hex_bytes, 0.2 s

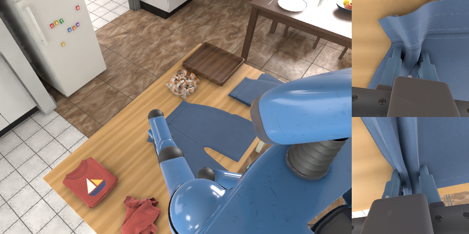R 99 1199 423, 0 100 1, 67 -1 74, 29. L -120 1198 730, 0 100 0, 78 0 62, 29. Base. Camera 1213, -2 80 60, 100 2 0

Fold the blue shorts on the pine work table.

7FF8217F580A8067FFB907F7825801803808801B98800800800
